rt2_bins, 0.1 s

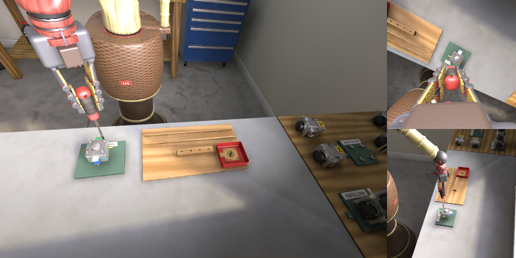R 591 -12 256, 1 -1 -100, 55 -84 1, 31. Camera 952 172 601, -61 17 -77, 12 98 13

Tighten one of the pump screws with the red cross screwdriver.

0 128 128 128 128 127 173 213
